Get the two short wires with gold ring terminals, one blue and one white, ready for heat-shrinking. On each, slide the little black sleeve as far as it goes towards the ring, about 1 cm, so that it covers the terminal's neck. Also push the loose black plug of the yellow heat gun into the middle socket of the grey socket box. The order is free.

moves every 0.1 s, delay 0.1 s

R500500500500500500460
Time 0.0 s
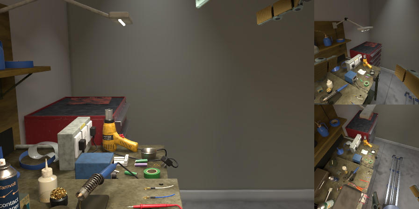C510 R542473417451530582587514547176e655358320

R497505501499499497460
R493514502498499493460
R488527505497497487460
R483539507495495481460
R480547509493493478460
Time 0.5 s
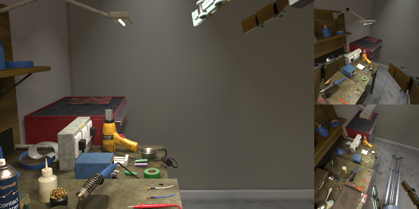C510 R538481418453539579587503550135e651358322

R478550508491491478460
R478551508490489480460
R478551508489488482460
R478551508489486484460
R478550508489485486460
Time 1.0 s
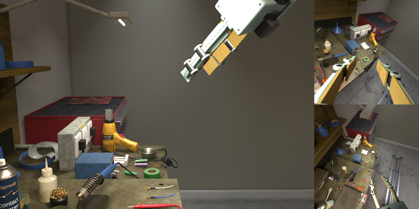C510 R526509423461567563573481566063e631362334

R481546507490485490463
R483539506491487494500
R487534505492488496500
R488527504494490497500
R491520504495493499500
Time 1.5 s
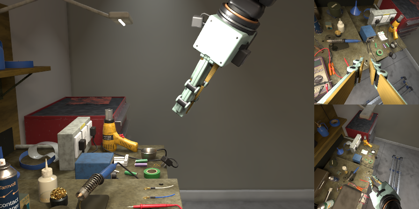C510 R517532427460582541552483584019e613369350

R494514502496494500500
R494513503497494500500
R493515502497494499500
R493515502497495499500
R494514502498495500500
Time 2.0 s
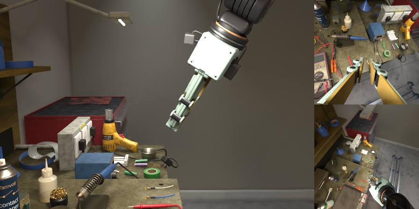C510 R513541428458585531541488590019e607374359

R493517503498494501500
R491520503497493502500
R490522504497492503500
R490521504497492502500
R490526503497491502500
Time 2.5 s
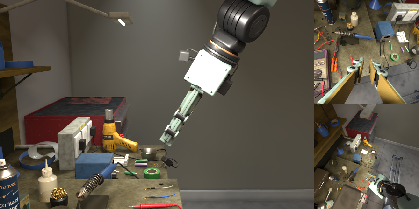C510 R509552430453586521530493595019e600380369

R486537504497489504500
R483545506497487507500
R484547505497486508500
R487542503498487508500
R491532502499491507500
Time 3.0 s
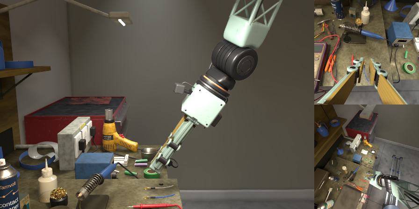C510 R501573432444582505508500600019e588396389

R495520501500495505500
R498509500500498503500
R500503499
hold
hold
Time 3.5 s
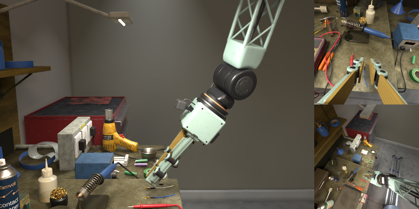C510 R499581432438579501502500600019e584405399

R499507499500499501500
R499515498500498502500
R499520498500499503500
R500520498500499502500
R500515499
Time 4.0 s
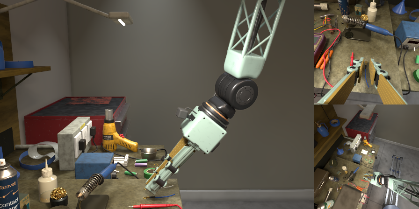C510 R499587431436577500500500600019e581410402

R500511500
R500505500
hold
R499502500500500500500
hold
hold
